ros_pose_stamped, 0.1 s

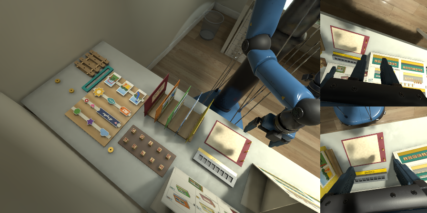R 455 93 190, -1 0 -100, 0 100 0, 94. L 318 158 225, 34 8 -94, -13 99 4, 36. Base. Camera 860 -164 788, -42 -20 -89, -56 83 8
right_pose: {position: {x: 0.4547, y: 0.0926, z: 0.1899}, orientation: {x: 0.000, y: -1.000, z: -0.001, w: 0.003}}
right_gripper: {position: 0.0940}
left_pose: {position: {x: 0.3183, y: 0.1579, z: 0.2250}, orientation: {x: -0.059, y: 0.982, z: 0.032, w: 0.177}}
left_gripper: {position: 0.0359}
base: {forward: 0.0000, left: 0.0000, turn_left: 0.000}

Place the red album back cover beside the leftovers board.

right_pose: {position: {x: 0.4556, y: 0.0933, z: 0.1756}, orientation: {x: 0.000, y: -1.000, z: -0.001, w: 0.003}}
left_pose: {position: {x: 0.3184, y: 0.1580, z: 0.2108}, orientation: {x: -0.059, y: 0.982, z: 0.032, w: 0.177}}
base: {forward: 0.0000, left: -0.0001, turn_left: 0.000}
